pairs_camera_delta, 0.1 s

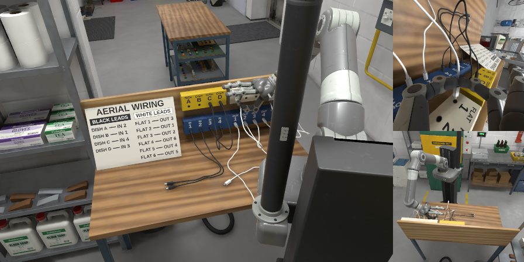R 198 -114 1354, -77 56 31, -62 -53 -58, 0, tips 0 -14 158, 30 114 166, 0 9 161, -30 114 165. Base. Camera 944, -4 -80 -59

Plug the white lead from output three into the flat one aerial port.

position x=+0 y=-2 z=+2 rotation rx=+0.5 ry=-0.9 rz=-0.5 thumb thumb_x=+0 thumb_y=+4 thumb_z=-2 index index_x=+0 index_y=-2 index_z=+1 middle middle_x=+0 middle_y=-6 middle_z=-4 ring ring_x=+0 ring_y=-3 ring_z=+1
